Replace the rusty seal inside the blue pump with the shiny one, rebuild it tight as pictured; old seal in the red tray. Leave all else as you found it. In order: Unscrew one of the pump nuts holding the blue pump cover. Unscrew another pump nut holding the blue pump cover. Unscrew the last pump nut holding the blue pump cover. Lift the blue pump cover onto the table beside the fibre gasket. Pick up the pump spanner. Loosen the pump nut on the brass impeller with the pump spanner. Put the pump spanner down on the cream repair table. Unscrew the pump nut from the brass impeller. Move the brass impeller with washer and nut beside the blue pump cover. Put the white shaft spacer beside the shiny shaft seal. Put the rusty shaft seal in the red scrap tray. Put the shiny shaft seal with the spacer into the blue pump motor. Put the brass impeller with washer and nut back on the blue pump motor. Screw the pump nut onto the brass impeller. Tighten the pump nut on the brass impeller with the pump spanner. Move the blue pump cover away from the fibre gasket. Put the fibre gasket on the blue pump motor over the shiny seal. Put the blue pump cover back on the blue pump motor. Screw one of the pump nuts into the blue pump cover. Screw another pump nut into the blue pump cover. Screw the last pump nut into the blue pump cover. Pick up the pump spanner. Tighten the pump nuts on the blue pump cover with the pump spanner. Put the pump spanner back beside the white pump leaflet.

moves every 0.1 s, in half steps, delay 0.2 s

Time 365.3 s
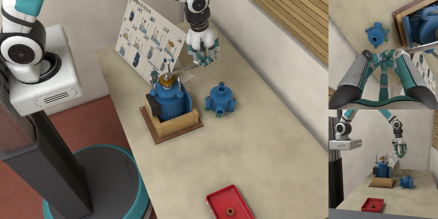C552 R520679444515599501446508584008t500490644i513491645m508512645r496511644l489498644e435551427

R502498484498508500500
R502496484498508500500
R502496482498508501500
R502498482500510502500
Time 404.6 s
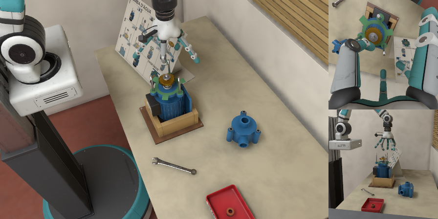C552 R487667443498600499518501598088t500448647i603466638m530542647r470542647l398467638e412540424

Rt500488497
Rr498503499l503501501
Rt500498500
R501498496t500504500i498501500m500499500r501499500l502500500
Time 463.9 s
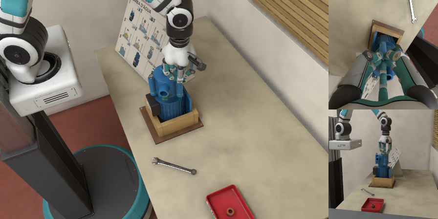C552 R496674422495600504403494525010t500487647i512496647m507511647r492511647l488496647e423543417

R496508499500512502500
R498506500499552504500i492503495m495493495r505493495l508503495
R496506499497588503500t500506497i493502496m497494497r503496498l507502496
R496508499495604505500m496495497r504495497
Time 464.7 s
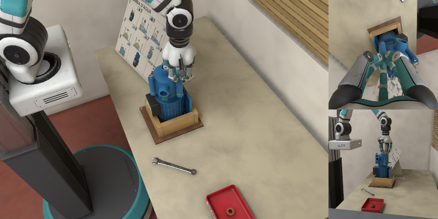C552 R496673422495600504445494584001t500490645i509496645m506506645r496507645l492498645e423543417

R496508499495606505500t500506497i489505493m492491493r505490493l512502493
R494508499495606505500t500507496i488505492m491491492r506489492l513503492
R495510497495606505500i487505491m490490491r507488491l514503491
R494510499494606507500t500508495i486506490m489489490r508487490l515502491
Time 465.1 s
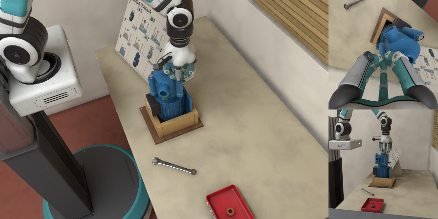C552 R496673422495600504520497598001t500492644i509496645m507506645r497507645l491499645e423543417

R494510499494606507500t500507496i487506491m489490491r506488492l513502492
R496510499495606505500t500503498i492504495m493495495r503493496l508500496
R494510499495606505500t500498501i499501499m498501500r497498500l500498500
R494510501497606505500t500502499i494502496m494497497r501494497l505499497
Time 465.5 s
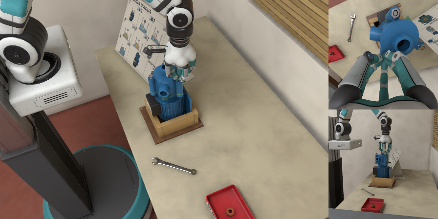C552 R496673421495600504583502556001t500492644i509496645m507506645r498509645l491499645e423543417

R494510501497606505500m495497497r500494497
R494510499494606507500l505499498
R496510499494606507500i494503497l505500498
R496510501495606505500i493503496r501494497l506500497
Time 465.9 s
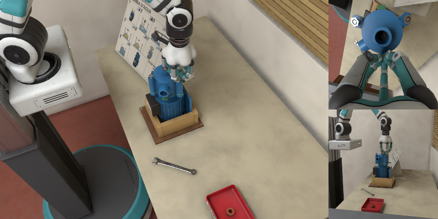C552 R496673421495600504598505481002t500491645i510496645m508505645r497509644l491499644e423543417

R496508501495608505500
R496508501495608505500t500504498i492504495m494496497
R496510501497606505500i491505494m493495496r502493496l507501496
R496510501497606505500t500503498i493504496m495497497r501495498l505500498
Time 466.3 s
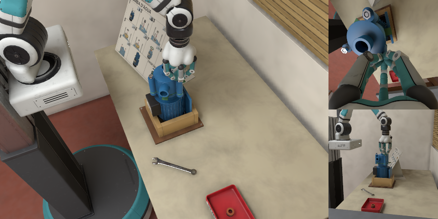C552 R496673421495600504556506417002t500490645i511495646m507506645r497508645l491499645e423543417

R496510499494606507500t500504498i492504496m494497497r502494497l507500497
R496508501494606507500i491504495m494495496r503493496l508501496
R496508501495606505500t500506497i490505494r504492495
R496508499495606505500i488505493m492493495r504491495l509501495
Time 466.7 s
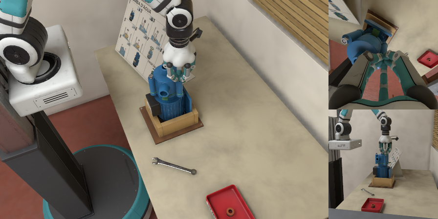C552 R496673421495600504482503402002t500490645i511495646m507506645r496508645l491499645e423543417

R498508501495606505500i489505493l508501495
R498510500495606505500t500503499i493504496m495497498r501495498l505500498
R498510500497590503500t500501500i496502498m497499499r501498499l503500499
R498510500497550503500t500498501i500501500m500501500r499500500l500499500
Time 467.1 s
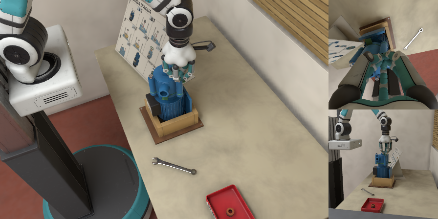C552 R496673421495600504418498443001t500492645i511495646m507505645r497507645l491499645e423543417

R498510500500516502500t500498501i501500500m501501500r499501500l499499500
Rt500498500m501502500r498501500l498499500
Rt500498500i500500499r498501500l497499501
Rt500498500i501500499m502503501r497502500l497499501
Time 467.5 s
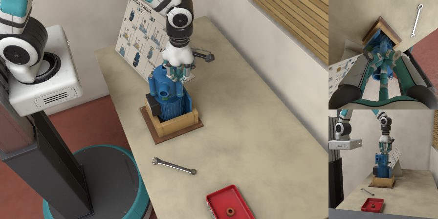C552 R496673422495600504402496481003t500490646i513495647m507507645r497509645l491498645e423543417

Rt500497500i500500499r497502501l497499501
Rm503504502r497502501l497499501
Rm503504503r498500501
Rm503505503r499500500
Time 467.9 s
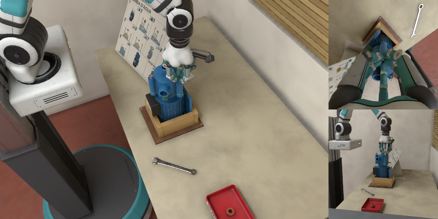C552 R496674421495600504402496481007t500487645i514494646m507507643r494511645l488497646e423544417

Rm502504503r501500500
Rt500501500
Rm499499500r501499500l501500500
R497492497m498497499
R497472497t500501500
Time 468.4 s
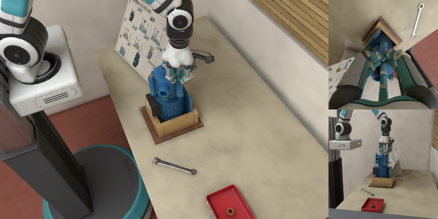C552 R496674422495600504402495481013t500486646i514494646m510512647r493511646l487497646e423544417

R498462500500494500500t500498501i499502501m498499500r498501501l501500501
R498468501500480498500t500501500i498502499m497498499r500498499l502500499
R497482505500462498500t500511494i484506490m489487490r509486491l516504490
R496490507502436499500t500502500i498501500m498499500r500499500l502500500
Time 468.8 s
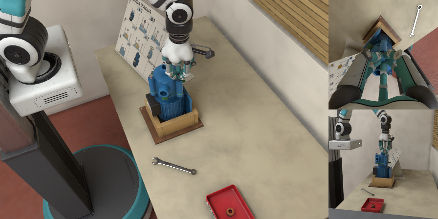C552 R495669422495600504403496477011t500486646i514495647m508510646r493511646l487496646e420542417

R496492509503414497500t500501500i497501499m498497499r501498499l503501499
R493492511503400495500t500510494i485505490m490487490r509487490l515505490
R493490513503392495500t500501501i499501501m500500501r500499501l500500501
R492490515503388497500t500501500i499501500m499498499r501499500l501501500
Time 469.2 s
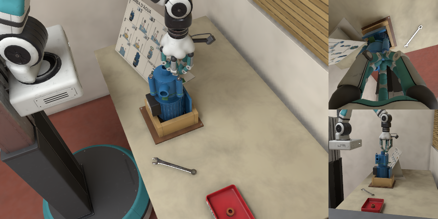C552 R495667424495600503427498432007t500488646i511496646m506508646r493509645l490496646e418541418

R492492515505388497500i498501499m498498498r501499499l502501499
R493492513504388499500t500501500i499501500m499499500r501499500l501500500
R493492513502388499500m500501500
R493494513503388497500
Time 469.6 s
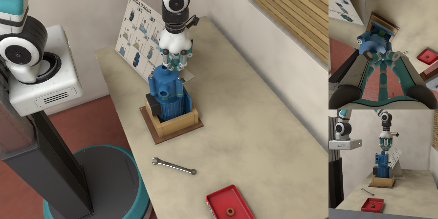C552 R494665427496600502501502400007t500488646i511496646m506508646r493509646l490497646e416541419

R491494512502388499500l501500500
R493494513502388499500t500502499
R495494513502388500500
R493496513502388500500
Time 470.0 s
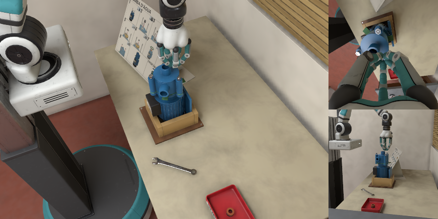C552 R492664430496600500575503434008t500487647i511496647m507510647r493510647l489496647e414540420

R493496513504390501500
R493496513504390501500
R493496513502388500500
R493496513502388500500
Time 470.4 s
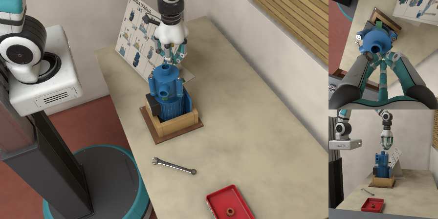C552 R491663433497600499599503511008t500488647i511496647m507510647r493510647l489496647e413540421

R493496513501388502500
R493494513500388502500
R493494513500388502500
R493496513501388504500
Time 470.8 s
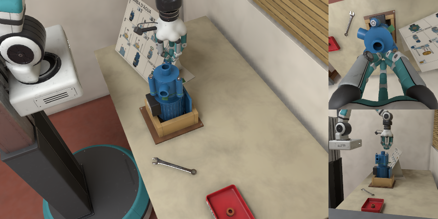C552 R490663436497600497558504581008t500488647i511496647m507510647r493510647l489496647e412539422

R493496513501388504500
R493496513501388504500
R493494513501388504500
R493494513501388504500
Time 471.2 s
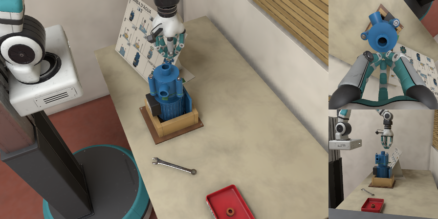C552 R489662439498600495479504598008t500488647i511496647m507510647r493510647l489496647e411539423

R493496511501390504500
R493496511501394506500
R493496511499406506500
R496496509499424504500
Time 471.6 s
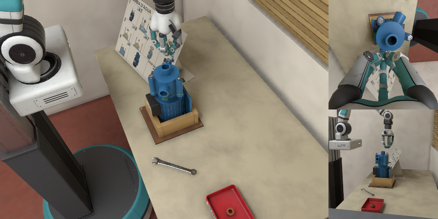C552 R488661442498600494414502551008t500488647i511496647m507510647r493510647l489496647e409539423

R497496503501448502500
R498498501501466502500
R496498499500480500500
R498498500500490500500
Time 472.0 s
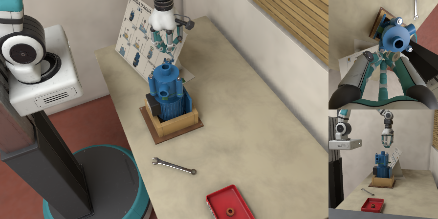C552 R487661444499600493400499503008t500488647i511496647m507510647r493510647l489496647e409539424

hold
hold
hold
hold
hold
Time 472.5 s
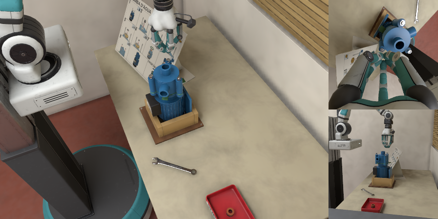C552 R487661444499600493400499496008t500488647i511496647m507510647r493510647l489496647e409539424

R499526498500490500500
R499552496502480500500
R499558496501484502500
R499546498500502500500
R497524497499542496500
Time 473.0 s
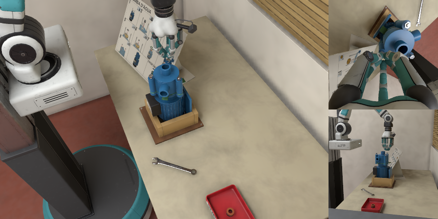C552 R487668444499600493401498487008t500488647i511496647m507510647r493510647l489496647e412540425

R497506497499582494500
R497504497499602494500m499498500
R497504497499606494500m499499500l502501499
R497504497498606493500t500503499i498501499
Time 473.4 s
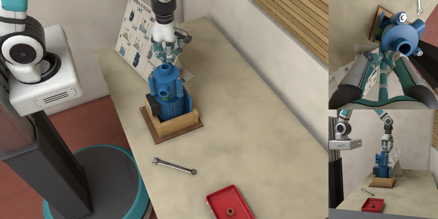C552 R487672444499600493403501526009t500487647i512496647m507510647r493510647l488496647e416541426

R497504497498606493500m498499499r501498499
R497504497499606494500m498498499
R497504497500606492500t500503498i497501498r501497498l503501498
R497504497498606493500t500504498i497502498
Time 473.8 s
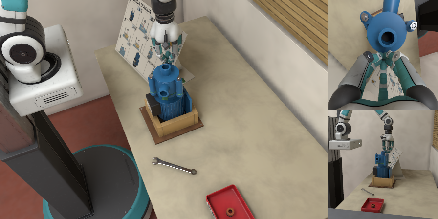C552 R487672444499600493450505586008t500488647i512496647m507510647r493510647l488496647e416541426

R497504497499606494500
R497504497499606494500
R497502497499606494500t500504498m498498498r502496498l504500498
R497504497499606494500i497501498m498497498
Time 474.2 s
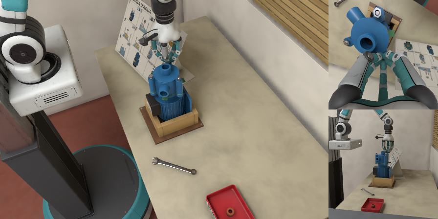C552 R487672444499600493525507597008t500488647i511496647m507510647r493510647l488497647e416541426

R497504497498606493500t500504498
R497502497498606493500m498497498r503495498l504500498
R497504497499606494500i496502499m497496498l505500498
R497504497500606492500t500504498
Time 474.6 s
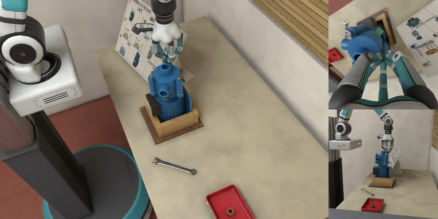C552 R487673444499600493586504551008t500489647i511496646m507510647r493510647l489497647e416541426

R497504497499606494500r503494498
R497504497499606494500m497496498
R497504495499606494500i496501498r503494497
R497504497499606494500t500505498m497495498
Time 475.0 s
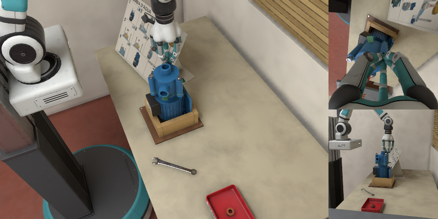C552 R487672444499600493597499476007t500489647i511497647m507510647r493510648l489497647e416541426

R497504497499606494500i495501498l502500500
R497504497498606493500l501500500
R497504497498608493500m496496497r503494496
R497506497499606494500t500505497i495501497l501500499
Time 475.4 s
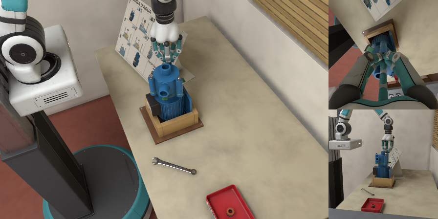C552 R487672444499600493552495415006t500489647i511497647m507509647r493509647l489496647e416541426

R497506497499606494500
R497504497499606494500
R497504497498606493500
R497504497498606491500
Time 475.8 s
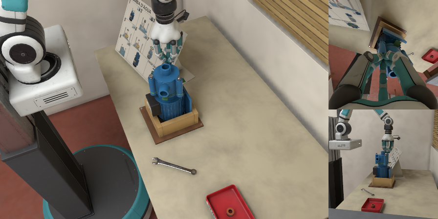C552 R487672444499600493476493403006t500489647i511496647m507509647r493509647l488496647e416541426

R497504497499596494500i495502497
R497504497501560496500t500505497
Rm496496497
Ri494502497r504495496
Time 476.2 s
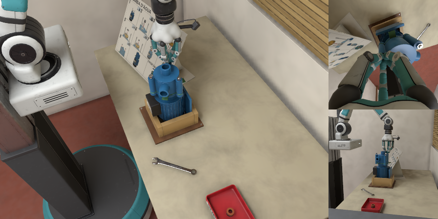C552 R487673444499600493419495442006t500489647i511497647m507509647r493509647l488496647e416541426

hold
R497502497
R497494497
R497488497500490502500t500506497r503497498
R499490498501452504500t500504499i498501499m499499499r501500500
R499494498501414504500t500501500i501500500m499500500
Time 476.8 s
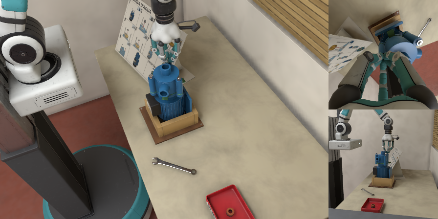C552 R487672444499600493417496445005t500489646i510497646m506508646r493508646l488496647e416541426

R499496498501398506500t500500501m499500500r501500500
R498498500501394506500t500500499m499499500
R499498498502394509500i499500500
R499498498502394509500t500501499
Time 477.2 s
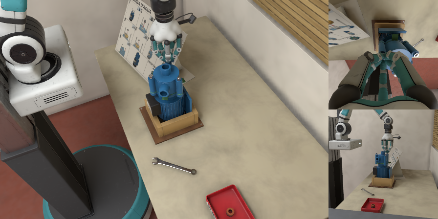C552 R487671444499600493456493410007t500489647i512497647m507510647r493509647l488496647e415541426

R499498498502394507500
R499500498502394507500m499499499
R499498498501394506500i498500499
R499498498501394506500
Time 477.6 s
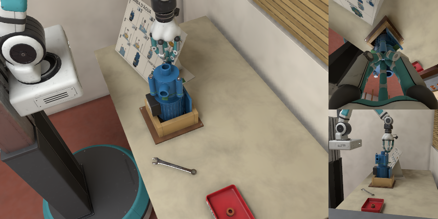C552 R487671444499600493533494406008t500488647i512496647m507510647r493510647l488496647e415541426

R499498498502394509500
R499500498502394509500
R499500498501392506500
R499498498501392506500
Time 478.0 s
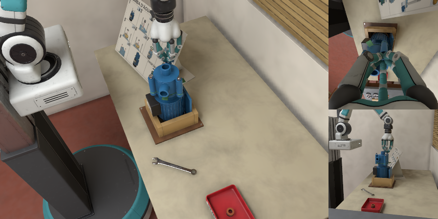C552 R487671444499600493591498458008t500488647i512496647m507510647r493510647l488496647e415541426

R499498498501394506500
R499498498502394509500
R499498498502394509500
R499498498501394506500
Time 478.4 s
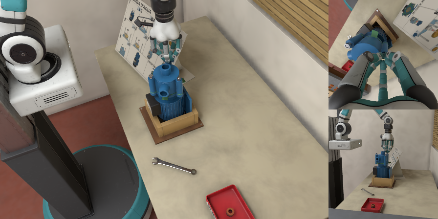C552 R487671444499600493593503535008t500488647i512496647m507510647r493510647l488496647e415541426

R499500498501394506500
R498498500502394507500
R498498500502394509500
R499498498501394506500
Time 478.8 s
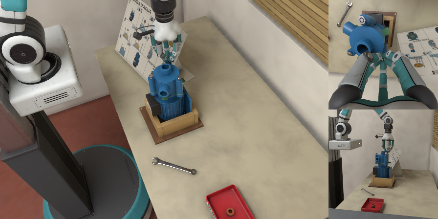C552 R487671444499600493540507591008t500488647i512496647m507510647r493510647l488496647e415541426

R499500498501394506500
R499498498501394506500
R499498498502394507500
R499498498502394507500
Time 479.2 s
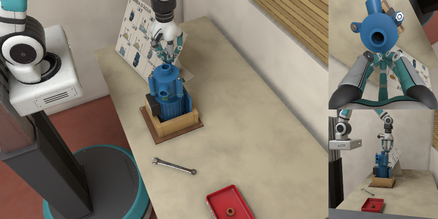C552 R487671444499600493463506593008t500488647i512496647m507510647r493510647l488496647e415541426

R499498498501392506500
R499498498501392506500
R497498497500396508500
R499500498501426506500
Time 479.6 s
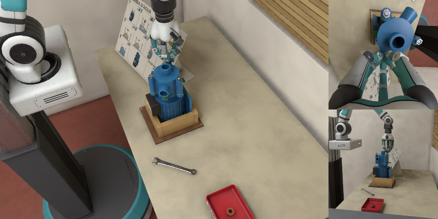C552 R487671444499600493408502538008t500488647i512496647m507510647r493510647l488496647e415541426

R499500498501468502500
R499498498
hold
hold
